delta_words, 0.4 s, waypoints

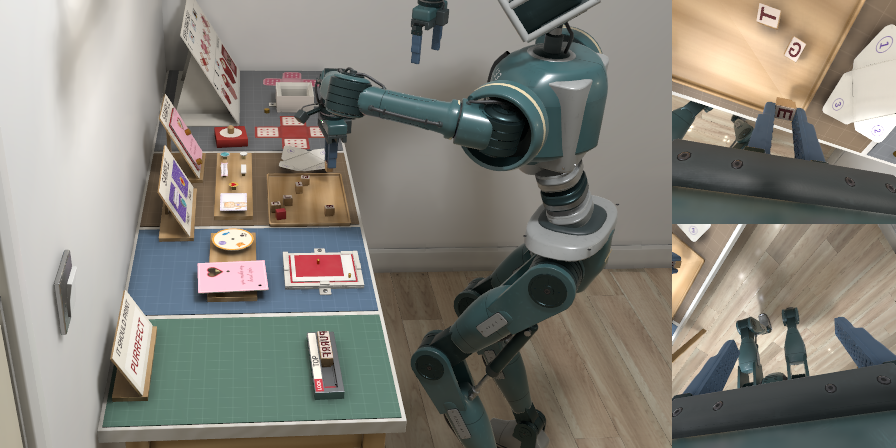R 255 765 2152, 0 100 0, 49 0 87, 110. L 27 1004 2006, -1 100 0, -24 0 97, 21. Base. Camera 1069, 2 51 86, 100 -4 0

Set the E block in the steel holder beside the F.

R right 0 L right 1 up 24 near 163 cw 22 close 8 B500500500
